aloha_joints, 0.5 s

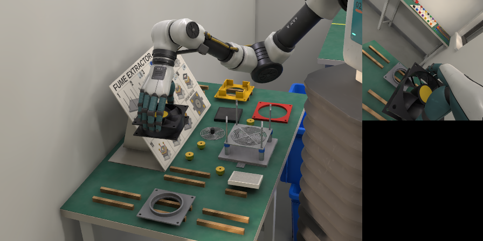R joints 19 30 111 59 -92 -33, 485 -266 212, 5 3 -100, 60 80 5, 96, tips 15 -17 120, 21 115 118, 4 114 120, -13 113 118, -28 108 99. Torso joints 438. Base. Camera 832 877 893, -28 -82 -50, -93 36 -6
[0.325, 0.523, 1.937, 1.036, -1.611, -0.577, 1.00, 0.015, -0.017, 0.120, 0.021, 0.115, 0.118, 0.004, 0.114, 0.120, -0.013, 0.113, 0.118, -0.028, 0.108, 0.099, 0.438, 0.000, 0.000, 0.000]

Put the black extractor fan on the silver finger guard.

[0.333, 0.515, 1.929, 1.029, -1.617, -0.581, 1.00, 0.014, -0.005, 0.123, 0.021, 0.106, 0.122, 0.004, 0.111, 0.120, -0.012, 0.107, 0.120, -0.029, 0.109, 0.099, 0.438, -0.117, 0.038, -0.134]
